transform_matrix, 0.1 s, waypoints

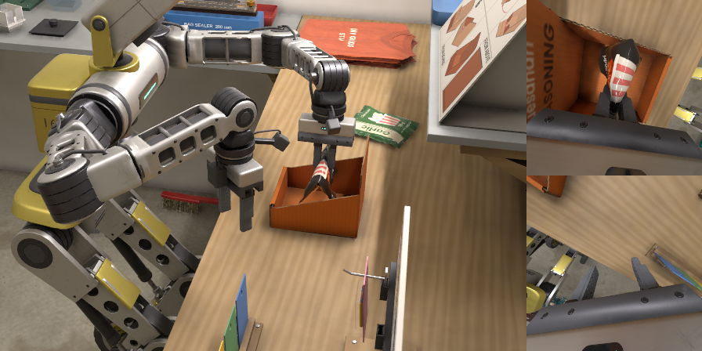R 365 -295 155, 0 0 -100, 71 -71 0, 60. L 489 -30 94, -1 -17 -99, -100 0 1, 14. Base. Camera 631 -1392 950, -16 83 -53, 98 20 1
right matrix: 0.706 0.708 0.000 0.365 0.708 -0.706 0.003 -0.295 0.002 -0.002 -1.000 0.155; gripper: 0.060
left matrix: 0.000 -1.000 -0.008 0.489 -0.986 0.001 -0.168 -0.030 0.168 0.008 -0.986 0.094; gripper: 0.014
base: 0.000 0.000 0.000

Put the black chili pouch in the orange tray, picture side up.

right matrix: 0.710 0.704 0.002 0.365 0.704 -0.710 0.003 -0.295 0.004 0.000 -1.000 0.155
left matrix: -0.001 -1.000 -0.006 0.490 -0.985 0.002 -0.170 -0.030 0.170 0.005 -0.985 0.056; gripper: 0.028
